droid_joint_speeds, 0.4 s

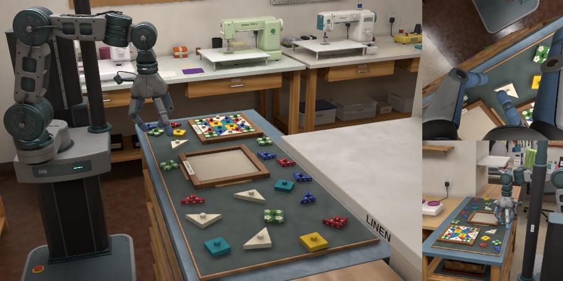R joints 3 -84 7 98 -1 75 -26, 280 339 96, 0 0 -100, -30 95 0, 31, tips 0 -25 157, 124 0 138, 0 25 157, -124 0 138. Torso joints 499. Base. Camera 1504 270 547, -90 18 -39, 21 98 -4

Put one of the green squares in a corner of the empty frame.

[0.00, 0.01, 0.00, 0.00, -0.01, 0.00, 0.00, 0.81, 0.000, 0.000, 0.000, 0.000, 0.000, 0.000, 0.000, 0.000, 0.000, 0.000, 0.000, 0.000, 0.000, 0.092, 0.001, 0.053]
